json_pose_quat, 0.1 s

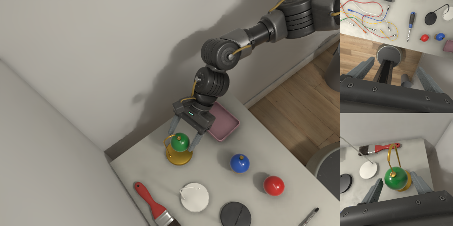R 615 -541 100, 66 13 -74, 18 -98 -1, 72. L 383 -59 414, 0 0 -100, 0 -100 0, 110. Camera 740 -261 937, -16 -40 -90, -80 59 -12
{"right": {"position": [0.615, -0.541, 0.100], "rotation": [0.036, -0.930, -0.083, -0.357], "gripper": 0.072}, "left": {"position": [0.383, -0.059, 0.414], "rotation": [0.000, -1.000, -0.001, 0.000], "gripper": 0.110}}

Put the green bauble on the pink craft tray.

{"right": {"position": [0.624, -0.539, 0.091], "rotation": [0.030, -0.929, -0.079, -0.360], "gripper": 0.069}}
